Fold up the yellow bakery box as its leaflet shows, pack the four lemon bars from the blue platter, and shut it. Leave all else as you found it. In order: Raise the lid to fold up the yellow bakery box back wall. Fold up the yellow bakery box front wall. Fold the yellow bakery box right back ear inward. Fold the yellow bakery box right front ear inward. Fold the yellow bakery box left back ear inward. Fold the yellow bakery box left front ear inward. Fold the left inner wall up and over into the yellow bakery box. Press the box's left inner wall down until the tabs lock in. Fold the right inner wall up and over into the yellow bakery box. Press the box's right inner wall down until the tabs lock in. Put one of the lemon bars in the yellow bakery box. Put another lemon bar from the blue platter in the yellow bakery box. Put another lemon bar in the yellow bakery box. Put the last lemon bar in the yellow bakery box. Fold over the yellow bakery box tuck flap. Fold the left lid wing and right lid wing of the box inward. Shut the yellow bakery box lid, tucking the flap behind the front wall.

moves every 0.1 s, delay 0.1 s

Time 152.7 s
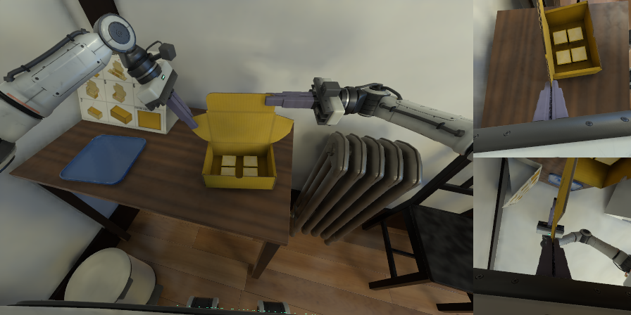C549 R522561352400500505495525403002e614549277 L472587358542590507495510401002e402548294 E503549

R500511485547500498500e509511489 L500500500
R500514486550499497500
R500516489551499497500
R500518492551500498500
R500519495551500498500
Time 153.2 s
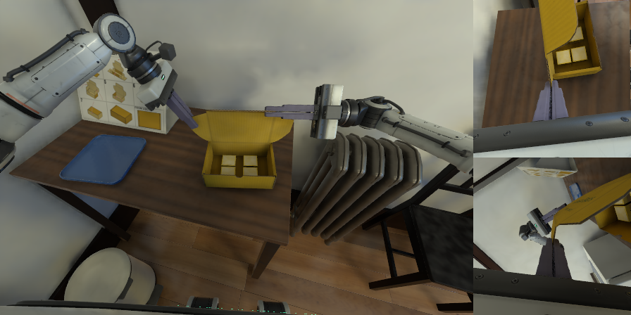C549 R522566345400500505497587450002e617555273 L472587358543590507495510401002e402548294 E503549

R500520499550500498500
R500519503550501498500
R500518505550501498500e492515500 L500500500
R500516508549501498500
R500514510546501498500
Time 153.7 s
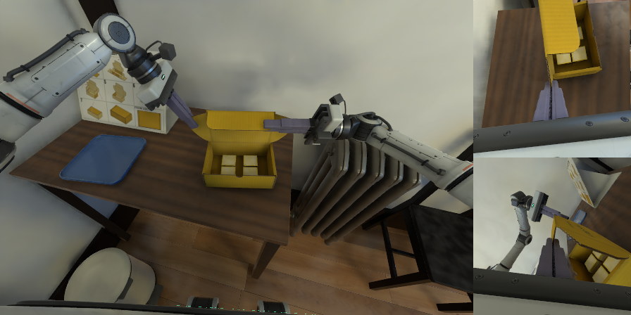C549 R522577344400500504501592540002e614566271 L472587358542590508495510401002e402548294 E503549

R500510509535501499500
R500505505521501499500
R500500501503501500500
R500496496487500500500
R500490493470500501500
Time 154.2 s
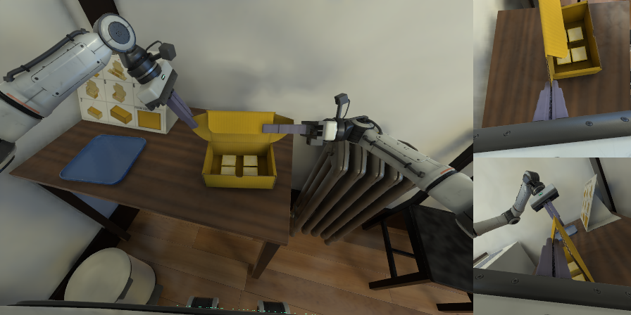C549 R522581347400500505504561579002e609570273 L472587359543590507495510401002e402548294 E503549

R500486491456500502500
R500482492450500502500
R500482494452501502500e513479498
R500486497463501501500e509483500
R501491499476500501524e504490501
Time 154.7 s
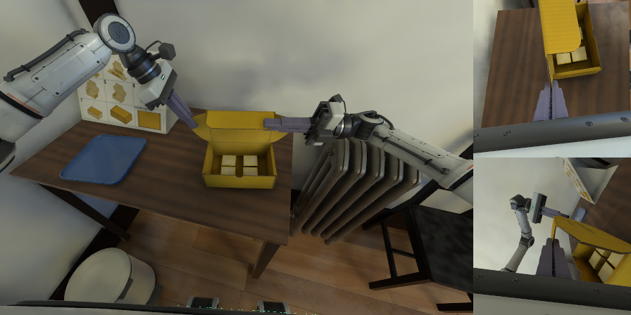C549 R522574343400500505501599514002e616563271 L472587358543590507495510401002e402548294 E503549

R501496500489500500500
R500499500497500500500
hold
R501501500
R505500499
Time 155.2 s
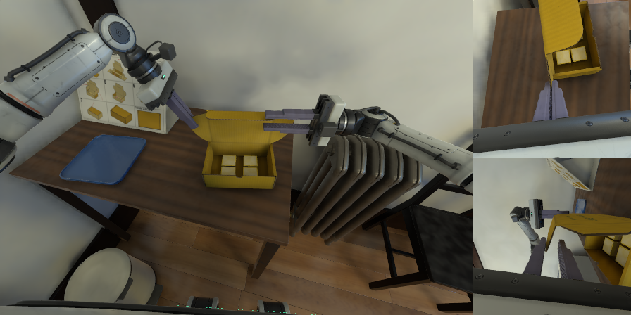C549 R522571343400500505500600492026e617560271 L472587358542590507495510401002e402548295 E503549

R512500499500500500504
R522500499501500499500
R530499501504500497504
R530497503512499490500
R525495506520498482506
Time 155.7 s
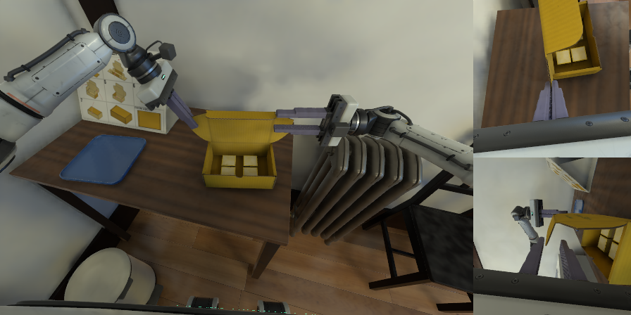C549 R531571343400502505502600494034e620558268 L472587358542590507495510401002e402548295 E503549

R519492509528498475500
R517492511534498470500
R516492512535496469500
R515494512534494470500
R512498510532487471500
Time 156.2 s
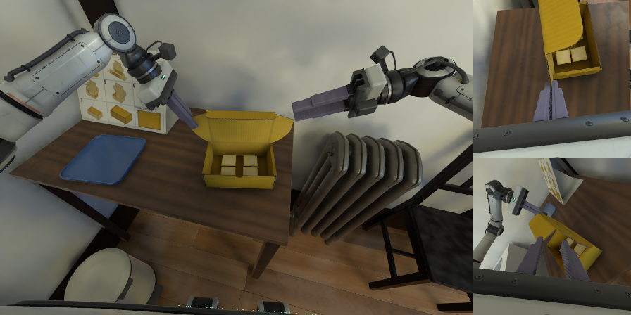C549 R542568348411543513544578544040e624544267 L472587358542590507495510401002e402548295 E503549

R509503508528479472500
R505509507524472473500e480481523
R504512505521468473500e476481525
R504512504519468474500e477483521
R504510504518470476500
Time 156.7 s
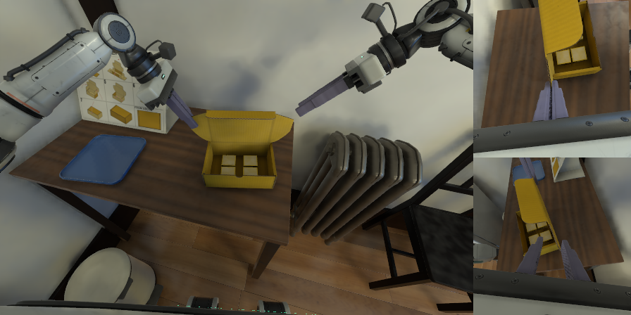C549 R547570352437577512539518590040e617533275 L472587358542590507495510401002e402548295 E503549

R503508503513477481500
R502505502508486488500
R501503501504494494500
hold
R500500500500500500500
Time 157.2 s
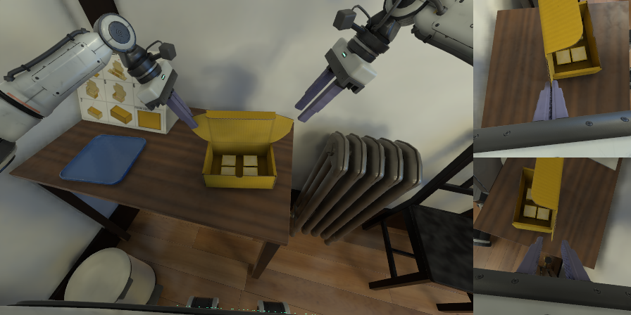C549 R548574353459590511505490599040e611528281 L472587358542590507495510401002e402548295 E503549

hold
R500500500500500500493
R498504500
R496508500500500501485
R493515501
R491520502
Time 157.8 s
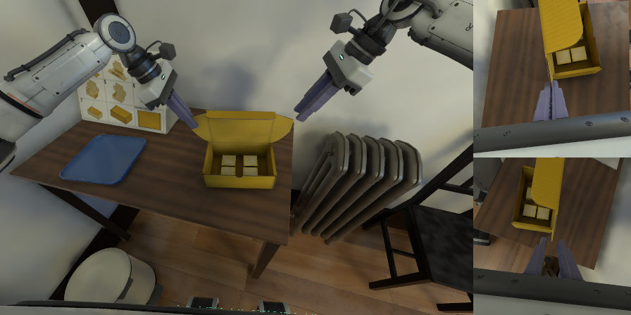C549 R547575353458590511505490599025e611529281 L472587358542590507495510401002e402548295 E503549

R489522502
R490521502
R493516502
R495511501500500500475
hold
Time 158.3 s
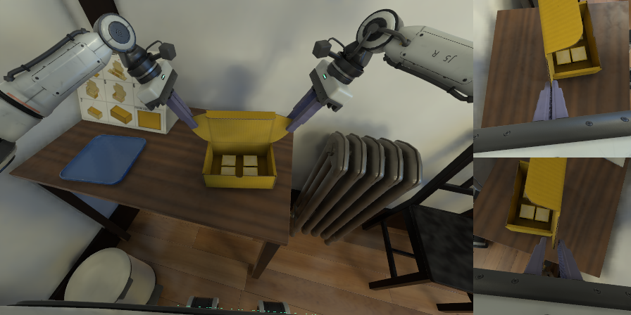C549 R543586354458590511505491599025e609533283 L472587358542590507495510401002e402548295 E503549

hold
R500500501
hold
hold
R500500499500501500500 L500500500500499500500
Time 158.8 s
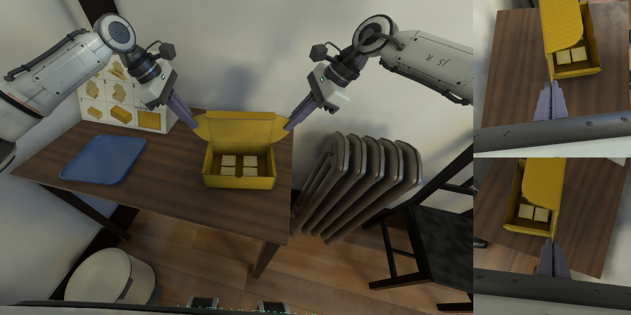C549 R542587355458590511505490599002e608534283 L472587358542590507495510401002e402548295 E503549

R499500497500507501500 L501500498499493499500
R498501495499515502500 L501500495499485499500e488500492
R497501492498526502500 L503500491498474498500e483501488
R495500489496537502500 L505500489496463498500e484501488
R492500489494543502500 L508499489494457499500e493499495
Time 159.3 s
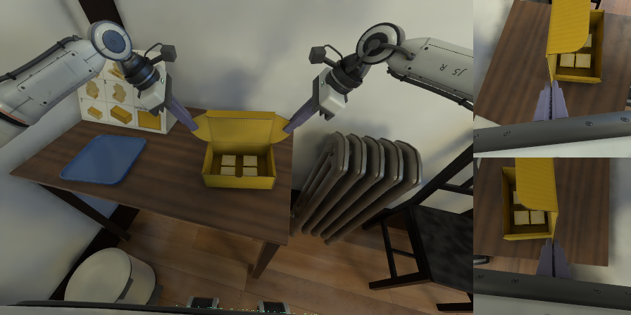C549 R541587352461589522535492594002e613533279 L472587356541589518525508404002e397548291 E503549

R489499491492545501500 L510499490492455500500e504495504
R487499493492545500500 L512499492493455500500e513493511
R485499494494545500500 L514499493495455500500
R485500493498544500500 L515500493499456500500
R485502493502543500500 L515501492502458500500
